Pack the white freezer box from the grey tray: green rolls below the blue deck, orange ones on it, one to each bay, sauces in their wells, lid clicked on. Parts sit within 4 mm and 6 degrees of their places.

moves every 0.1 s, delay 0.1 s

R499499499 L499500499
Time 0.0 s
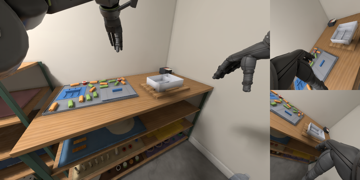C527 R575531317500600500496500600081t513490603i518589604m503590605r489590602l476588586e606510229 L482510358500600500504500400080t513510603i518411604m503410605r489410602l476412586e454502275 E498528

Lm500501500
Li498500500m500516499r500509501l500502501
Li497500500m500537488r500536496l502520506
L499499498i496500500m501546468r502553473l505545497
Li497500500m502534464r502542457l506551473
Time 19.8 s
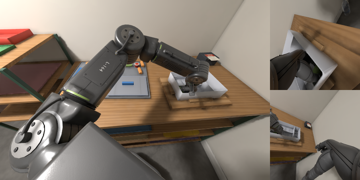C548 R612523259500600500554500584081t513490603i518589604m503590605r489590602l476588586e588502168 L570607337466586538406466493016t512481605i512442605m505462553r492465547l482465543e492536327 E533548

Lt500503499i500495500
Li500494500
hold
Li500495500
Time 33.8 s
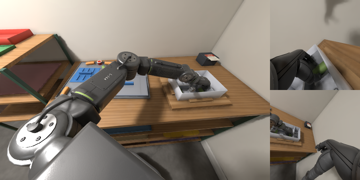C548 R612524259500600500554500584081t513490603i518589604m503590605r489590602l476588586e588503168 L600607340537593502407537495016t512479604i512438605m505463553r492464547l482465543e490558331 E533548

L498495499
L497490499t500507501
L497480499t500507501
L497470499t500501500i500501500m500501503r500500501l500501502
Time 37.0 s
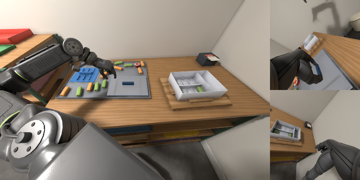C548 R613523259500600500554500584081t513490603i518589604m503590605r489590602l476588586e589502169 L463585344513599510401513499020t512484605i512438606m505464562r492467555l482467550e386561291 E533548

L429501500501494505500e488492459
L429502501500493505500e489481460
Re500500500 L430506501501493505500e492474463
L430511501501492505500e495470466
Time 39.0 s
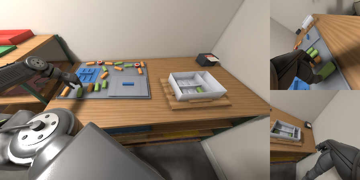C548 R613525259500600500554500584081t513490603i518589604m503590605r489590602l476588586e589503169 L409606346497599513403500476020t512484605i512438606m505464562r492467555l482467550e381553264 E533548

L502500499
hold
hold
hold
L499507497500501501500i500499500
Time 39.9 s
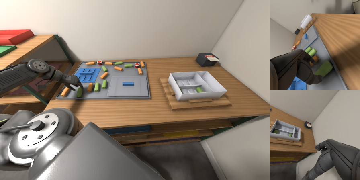C548 R613525259500600500554500584081t513490603i518589604m503590605r489590602l476588586e589503169 L408610345496599513403500476022t512485605i512437606m505464562r492467555l482467550e381554264 E533548

hold
hold
hold
hold
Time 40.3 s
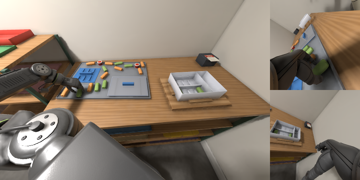C548 R613525259500600500554500584081t513490603i518589604m503590605r489590602l476588586e589503169 L408614344497599514403500477023t513486605i512436606m505464562r492467555l482467550e381555264 E533548

Lt500493500i500507500
Lt500487500i501512500
Lt500487500i501512500
Lt500496499i500505499
Lt500492497i501509497m500500498r500499498l500500498
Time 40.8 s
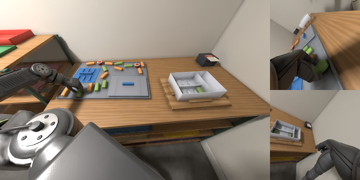C548 R613525259500600500554500584081t513490603i518589604m503590605r489590602l476588586e589503169 L408614344497599514403500477013t513479606i513442607m505464562r492467555l482467550e381555264 E533548

Lt501488496i502513496m500500497r500500497
L500492500499500501500i502512496
L501478499t501485496i502514496m500500497r500500498l501500498
L510464500498501503500m500500497r500500498
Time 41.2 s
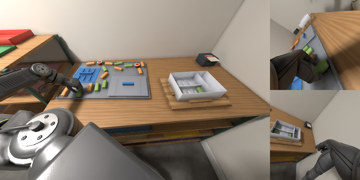C548 R613525259500600500554500584081t513490603i518589604m503590605r489590602l476588586e589503168 L408614344496599514403500477013t513479605i513444606m505464560r492466553l482467548e381555264 E533548

L524454502497502505500r500500498l500500498
L540452504496503507500m500500497r500500498l500500498
L552456505496503507500
L560463506496503507500t502486497m500500497r500500498l500499498
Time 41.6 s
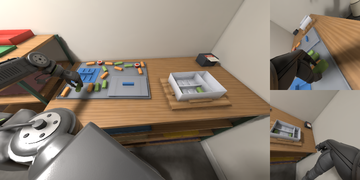C548 R613525259500600500554500584081t513490603i518589604m503590605r489590602l476588586e589503169 L414600345492599511402494479013t512479605i513443606m506464556r492466550l482467545e381550266 E533548

L565469506496503506500
L568474507497503506500e511493548
L569480506497503506500m500499499r500499499l500499499
L571486506497503505500
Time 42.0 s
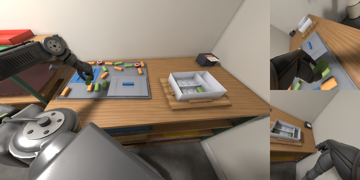C548 R613525259500600500554500584081t513490603i518589604m503590605r489590602l476588586e589503169 L435589347484598507403485483013t513479605i513443606m506464554r492467548l482466544e383546279 E533548

L572491506497503505500
L563495506498503504500
L546497504499502503500t501486496m500499500r499499499
L529498502
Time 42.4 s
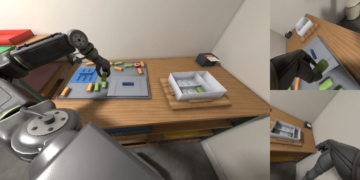C548 R613525259500600500554500584081t513490603i518589604m503590605r489590602l476588586e589503168 L458585349477597504403478487013t513479605i513443606m506463553r492466548l482465543e390550299 E533548

L520499500500501501500
L517500500
L517500500
L517500501500500501500e512505516
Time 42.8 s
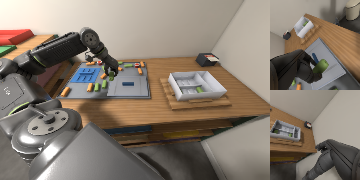C548 R613525259500600500554500584081t513490603i518589604m503590605r489590602l476588586e589503168 L466585350475597503404476488014t513479605i513443606m506462553r491465547l482465543e396553307 E533548

L517499501499501501500e513504516
Re501499500 L521499501499501502500e515493517
L536499503499502502500e526489526
L554498504500502503500e539482536
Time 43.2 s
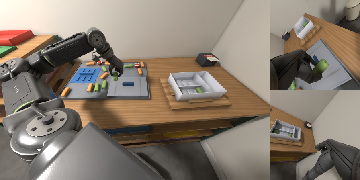C548 R613525259500600500554500584081t513490603i518589604m503590605r489590602l476588586e589503168 L472586351474597502404474489014t513479605i513443606m506462553r491465547l482465543e400555312 E533548

L567498506500502504500e552475542
L571498506500502504500e558470539
L572499506501502504500e563467534
L571499505e566464527
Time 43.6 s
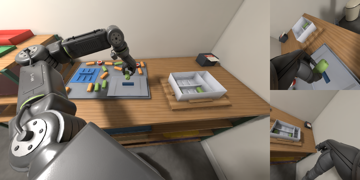C548 R613525259500600500554500584081t513490603i518589604m503590605r489590602l476588586e589503168 L491585353470595502405470492014t513479605i513443606m506462553r491465547l482465543e414547325 E533548

L571499505502501502500e568469522
L571499506502501502500e570478518
L572499506e572487514
L573500506502501500500e573494510
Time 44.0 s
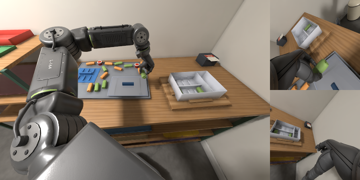C548 R613525259500600500554500584081t513490603i518589604m503590605r489590602l476588586e588503168 L515585355466594503406466493014t513479605i513443606m506462553r491465547l482465543e437537333 E533548

L573500505502502500500e574497504
L572500504503502500500e575499499
L572500504
L572501505503501499500
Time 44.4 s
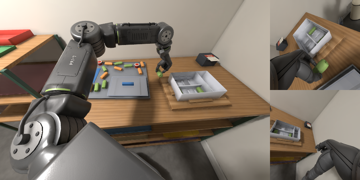C548 R612525259500600500554500584081t513490603i518589604m503590605r489590602l476588586e588503168 L539585358464593505407465494014t513479605i513443606m506462553r491465547l482465543e461534335 E533548

L570504505503501498500
L564508504504501498500
L546515502
L527519500503501499500
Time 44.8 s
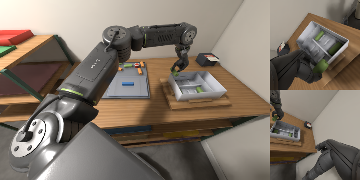C548 R612525259500600500554500584081t513490603i518589604m503590605r489590602l476588586e588503168 L562586360464593508407465494014t513479605i513443606m506462553r491465547l482465543e486538330 E533548

L511516499
L502510499
L499504499501500499500
hold
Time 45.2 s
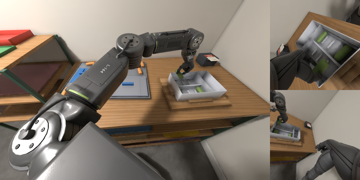C548 R612525259500600500554500584081t513490603i518589604m503590605r489590602l476588586e588503168 L569590360465593511406465493014t513479605i513443606m506462553r491465547l482465543e494542327 E533548

L499500499
hold
L499504499500501500500
L498511499501502500500
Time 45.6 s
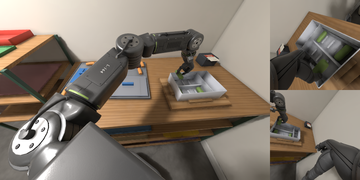C548 R612525259500600500554500584081t513490603i518589604m503590605r489590602l476588586e588503168 L569591360465593512406466493014t513479605i513443606m506462553r491465547l482465543e493542328 E533548

L497521499e499507502
L497529499501502500500
L497534499t500486497r500499500
L497535499
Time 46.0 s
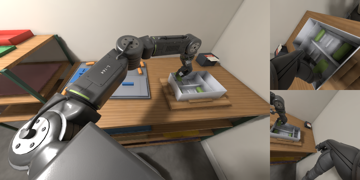C548 R612525259500600500554500584081t513490603i518589604m503590605r489590602l476588586e588503168 L569597360465593513406466495014t513479605i513443606m506462553r491465547l482465543e493544328 E533548

L497530499
L497521500
L498512500
L498505499
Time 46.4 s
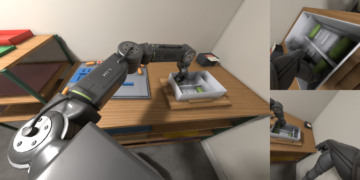C548 R612525259500600500554500584081t513490603i518589604m503590605r489590602l476588586e588503168 L568607360465593514406465495014t512479605i513443606m506462553r491464547l482465543e493549329 E533548

hold
hold
hold
L499499500500500500500
hold
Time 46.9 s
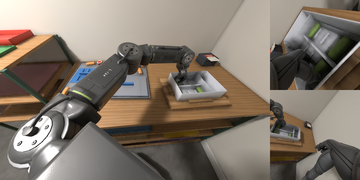C548 R612525259500600500554500584081t513490603i518589604m503590605r489590602l476588586e588503168 L568608360466593514406466495014t512479605i513444605m506462553r491464547l482465543e492549329 E533548

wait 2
Lt501488497i502510497
Lt500496499i500504499
Lt500501500i500499500
Lt500501500
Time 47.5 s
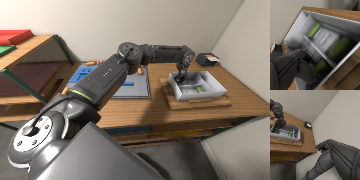C548 R612525259500600500554500584081t513490603i518589604m503590605r489590602l476588586e588503168 L568608360465593514406466495015t512480605i513444605m506462553r491464547l482465543e493549329 E533548

Lt500501500i500498500
Lt500502500i500497500
Lt500504500i500495500
Li500494500
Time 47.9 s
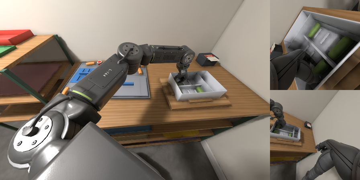C548 R612525259500600500554500584081t513490603i518589604m503590605r489590602l476588586e588503168 L568608360465593514406466495018t512483605i513442605m506462553r491464547l482465543e493549329 E533548

hold
Li500495501
Li500495501
L499496500
L500490500499500500500
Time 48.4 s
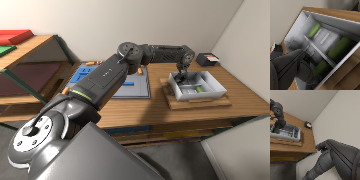C548 R612525259500600500554500584081t513490603i518589604m503590605r489590602l476588586e588503168 L568608360466593514406466495022t512486605i513439605m506462553r491464547l482465543e493549329 E533548

L500480500i499496500
L499469499t501499500i500501500m500501503r500501502l500501502
L497460500500496499500t500498500i500503500m500500505r500501503l500501503
L495456502500491498500m500500505r500503504l501502503
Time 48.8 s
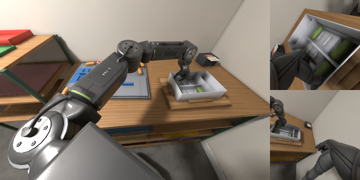C548 R612525259500600500554500584081t513490603i518589604m503590605r489590602l476588586e588503168 L569601360466593513406466495023t513485605i513436606m506463555r491465548l482466544e493547329 E533548

L487459508501484497500t500498500m500500505r500501505l501501504
L477466515501480496500t500499499m500501504e478477506
L464477524501477495500m500501503r500499503l500500503e468481511
L455486531501476495500r500500502e460486512
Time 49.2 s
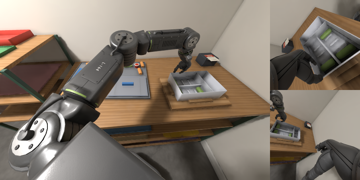C548 R612525259500600500554500584081t513490603i518589604m503590605r489590602l476588586e588503168 L564588363467594508407469478020t513483605i513438606m506463561r492466554l482467548e488540330 E533548

L449493534501475495500e457491512
L447497536502475496500
L447499536502476496500m500500501
L447499536503476496500
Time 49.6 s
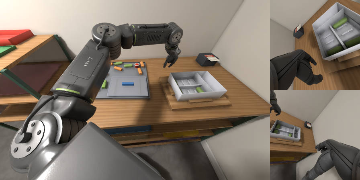C548 R612525259500600500554500584081t513490603i518589604m503590605r489590602l476588586e588503168 L548586375471596501416475452020t513483604i513438606m506463562r492466555l482467550e474536334 E533548

L447499536503476496500
L447500536503476496500e466498502
L447500535503475496500
L447499535504475497500
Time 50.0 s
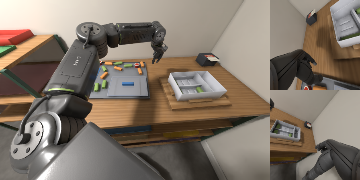C548 R612525259500600500554500584081t513490603i518589604m503590605r489590602l476588586e588503168 L531586387477597496431481430020t512483604i513438606m506464562r492466555l482467550e461535335 E533548

L447499535504475497500
L448500535505476498500
L448503536505476498500e482503499
L448506535505476498500e485502499
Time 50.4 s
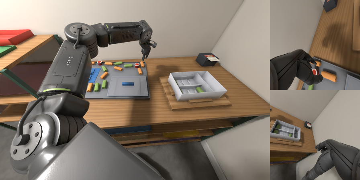C548 R612525259500600500554500584081t513490603i518589604m503590605r489590602l476588586e588503168 L514586399481598495453486413020t512483604i513438606m506464563r492466555l482467550e452536335 E533548

L448511535505476498500
L448516535505476499500
L450523533505475500500
L453527531506475500500
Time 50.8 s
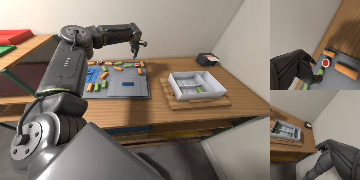C548 R612524259500600500554500584081t513490603i518589604m503590605r489590602l476588586e588503168 L497590411485599495479492403020t512483604i513438606m506464563r492466555l482467550e447538335 E533548

L463532524506476500500
L474534517506478500500
L486531509505482500500
L494524503503487501500
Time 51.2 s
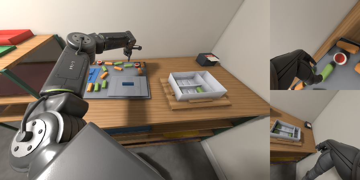C548 R612524259500600500554500584081t513490603i518589604m503590605r489590602l476588586e589503168 L485601419487599497506498400020t512483604i513438606m506464563r492466555l482467550e447543336 E533548

L498515500502492501500
hold
hold
hold
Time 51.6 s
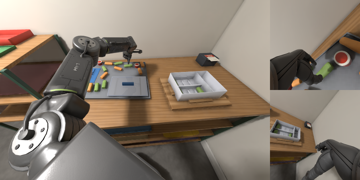C548 R612525259500600500554500584081t513490603i518589604m503590605r489590602l476588586e588503168 L484606420486599498516500401020t512483604i513438606m506464563r492466555l482467550e450546337 E533548

hold
L500508499t500502500i500498499
L500516499
L499521499i500498500
L499521499
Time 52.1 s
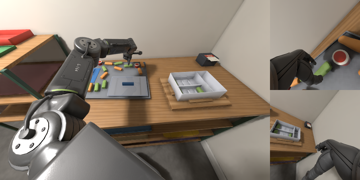C548 R612524259500600500554500584081t513490603i518589604m503590605r489590602l476588586e588503168 L485609420486599498516500401022t512485604i513436605m506463563r492466555l482467550e450548338 E533548

L499514499
hold
hold
hold
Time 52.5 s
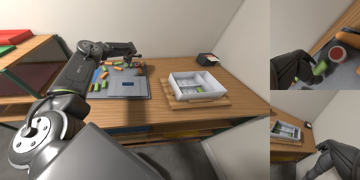C548 R612524259500600500554500584081t513490603i518589604m503590605r489590602l476588586e588503168 L484614420486599498516500401023t512485604i513436605m506463563r492466555l482467550e451550338 E533548

hold
Lt500494500i500506500
Lt500489500i500511500
Lt500489500i500513500
Lt500499500i500502499
Lt501496499i501506498m500500499r500500499l500500499
